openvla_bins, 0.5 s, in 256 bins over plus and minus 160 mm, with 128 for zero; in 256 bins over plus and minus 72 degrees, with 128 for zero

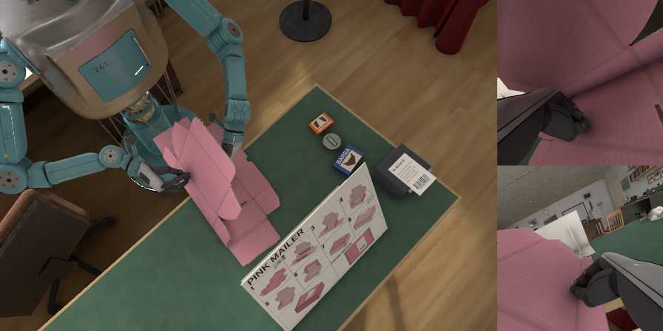R -192 29 1157, 91 -14 39, 30 87 -39, 0, tips 12 48 121, 22 47 125, 3 50 126. L -76 31 1221, 2 57 82, 30 -79 54, 0, tips 14 -47 122, 22 -49 125, 5 -48 124. Base. Camera 1949, -9 -37 -92

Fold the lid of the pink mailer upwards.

107 133 122 129 135 125 0 126 114 133 130 137 132 127 134 131 128 128 128 128 128 128 0 128 128 128 128 128 128 128 128 128 128 128 128
